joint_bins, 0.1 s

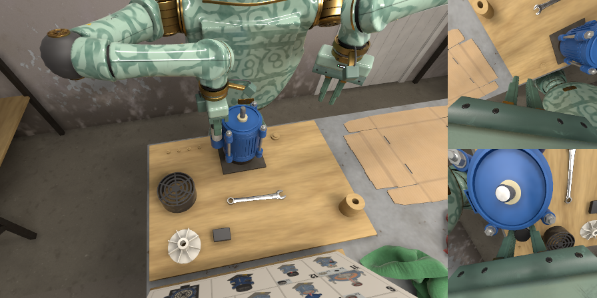R joints 110 36 -95 129 -115 104 -37, 361 -113 986, -1 -1 -100, 99 13 -1, 29. L joints 137 47 -108 131 -94 98 -164, 356 175 1063, 0 -1 -100, -53 -85 0, 16. Torso joints 286. Base. Camera 800 -112 1483, -59 2 -81, 7 100 -2

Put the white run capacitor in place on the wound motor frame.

125 128 126 129 125 126 130 0 128 128 128 128 128 128 128 37 128 128 128 128
